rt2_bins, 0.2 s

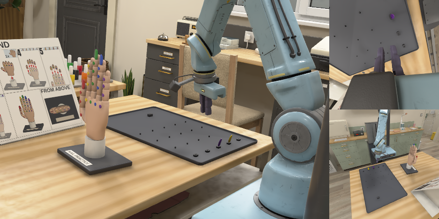R 434 -174 123, -4 -17 -98, -94 34 -2, 13. Base. Camera -269 901 466, 60 -75 -27, -76 -64 10

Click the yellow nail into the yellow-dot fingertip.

0 115 96 105 126 130 164 209 128 128 128
